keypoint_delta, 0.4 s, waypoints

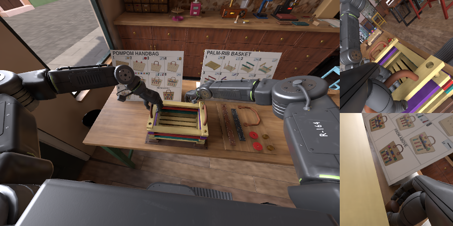R 123 543 486, 0 100 0, -56 1 83, 21, tips 13 23 104, 18 56 106, 3 56 105, -11 51 102, -23 52 92. L -77 427 336, 0 100 1, -99 0 16, 22, tips 13 -21 104, 18 -56 105, 3 -56 105, -11 -54 103, -23 -53 92. Base. Camera 568, 0 80 60, 100 0 0

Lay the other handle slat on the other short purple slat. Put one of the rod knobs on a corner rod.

R500501500491499512508499487t501510497i499494498m500496499r500500500l500500500 L500508500514500498485500503t499489497i500505499m500501500r501504499l500499500 B500500500
